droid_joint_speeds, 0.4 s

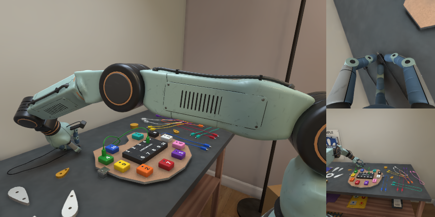R joints -13 68 36 -48 67 -79, 712 5 779, 25 -61 -75, -28 70 -66, 22, tips 0 -19 147, 16 9 146, -17 9 147. Torso joints 189. Base. Camera 32 391 1143, 53 -80 -27, -83 -56 3

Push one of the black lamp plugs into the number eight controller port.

[0.00, 0.04, -0.03, 0.00, 0.00, 0.00, 0.95, 0.000, 0.021, 0.001, -0.020, -0.013, 0.000, 0.023, -0.014, -0.001, 0.000, 0.000, 0.000, 0.000]
